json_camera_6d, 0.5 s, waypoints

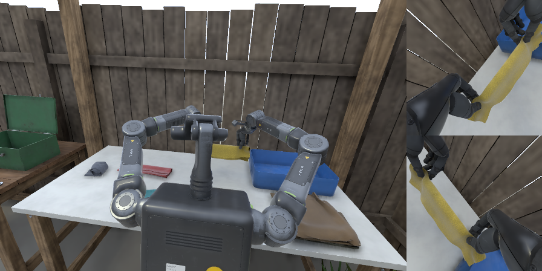R 215 62 1083, -3 93 35, -22 -35 91, 1, tips 18 36 125, 22 53 127, 7 50 127, -12 47 122, -28 49 109. L 2 44 1108, -4 94 35, -48 29 -83, 3, tips 15 -35 125, 20 -54 126, 5 -52 127, -12 -47 122, -28 -49 109. Base. Camera 641, 4 -94 -35
{"right": {"position": [0.215, 0.062, 1.083], "rotation": [-0.974, 0.048, -0.222, -0.225, -0.352, 0.909], "gripper": 0.001, "thumb": [0.018, 0.036, 0.125], "index": [0.022, 0.053, 0.127], "middle": [0.007, 0.050, 0.127], "ring": [-0.012, 0.047, 0.122], "little": [-0.028, 0.049, 0.109]}, "left": {"position": [0.002, 0.044, 1.108], "rotation": [0.876, 0.198, -0.440, -0.481, 0.291, -0.827], "gripper": 0.003, "thumb": [0.015, -0.035, 0.125], "index": [0.020, -0.054, 0.126], "middle": [0.005, -0.052, 0.127], "ring": [-0.012, -0.047, 0.122], "little": [-0.028, -0.049, 0.109]}, "base": [0.000, 0.000, 0.000]}

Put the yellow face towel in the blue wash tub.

{"right": {"position": [0.216, 0.062, 1.083], "rotation": [-0.974, 0.048, -0.222, -0.225, -0.352, 0.909], "gripper": 0.000, "thumb": [0.020, 0.073, 0.106], "index": [0.019, 0.028, 0.115], "middle": [0.005, 0.037, 0.119], "ring": [-0.012, 0.047, 0.122], "little": [-0.027, 0.050, 0.109]}, "left": {"position": [0.002, 0.044, 1.108], "rotation": [0.876, 0.198, -0.439, -0.480, 0.292, -0.827], "gripper": 0.000, "thumb": [0.019, -0.065, 0.111], "index": [0.020, -0.033, 0.118], "middle": [0.005, -0.041, 0.121], "ring": [-0.012, -0.047, 0.122], "little": [-0.028, -0.049, 0.109]}, "base": [-0.001, -0.121, -0.001]}
